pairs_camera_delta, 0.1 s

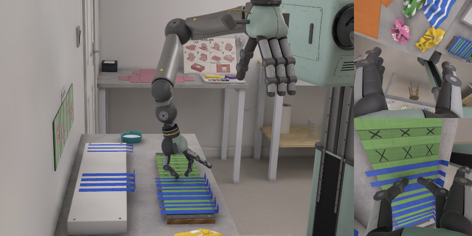R 15 197 1757, 22 93 29, 97 -24 3, 18, tips 0 -19 145, 23 95 135, 0 17 147, -23 102 129. L 166 -76 988, -3 96 27, -40 -26 88, 126, tips 0 76 145, 23 -74 147, 0 -74 147, -23 -74 147. Base. Camera 720, 3 -96 -27

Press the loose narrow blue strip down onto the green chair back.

R: position x=+3 y=+9 z=+1 rotation rx=-0.1 ry=+0.0 rz=-0.1 grip=+1 thumb thumb_x=+0 thumb_y=-1 thumb_z=+0 index index_x=+0 index_y=+4 index_z=-4 middle middle_x=+0 middle_y=+0 middle_z=+0 ring ring_x=+0 ring_y=+0 ring_z=+0 | L: position x=+0 y=+0 z=+0 | base forward=+0 left=+0 turn_left=+0.0
